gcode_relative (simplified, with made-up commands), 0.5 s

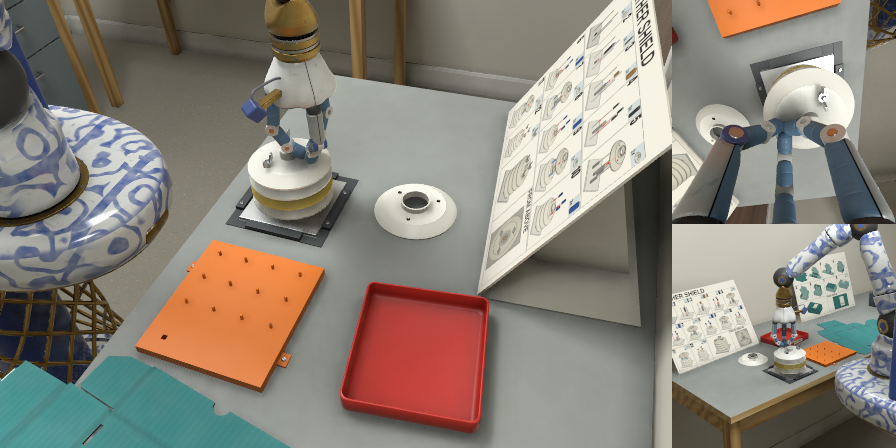R 433 146 105, 1 -1 -100, -71 70 -1, 3, tips 0 -9 146, 8 3 143, -8 6 144. Base. Camera 729 -473 614, -28 67 -69, 94 34 -6

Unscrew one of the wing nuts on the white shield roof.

G91 G1 X-0.2 Y-1.0 Z0.6 A-0.3 B0.3 C45.6 S0.4
M100 (thumb) 0.0 -7.8 2.5
M100 (index) 5.4 2.8 2.7
M100 (middle) -6.7 4.1 3.9
